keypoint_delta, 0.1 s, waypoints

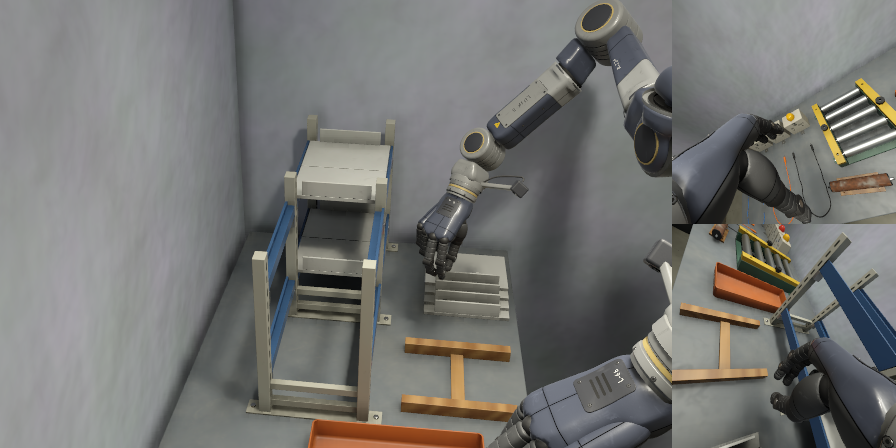R 215 807 1213, -4 100 -5, -65 -6 -76, 16, tips 15 31 124, 24 62 126, 6 62 125, -10 40 66, -22 39 60. L 188 503 436, 0 100 0, 100 0 3, 96, tips 15 12 123, 21 -106 124, 4 -106 125, -13 -107 122, -28 -104 102. Base. Camera 1812, 1 51 86, 100 -1 0

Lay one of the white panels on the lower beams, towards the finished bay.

R545519576501495535528504520t500500500i500500500m500500500l500500500 L500500500 B500500500
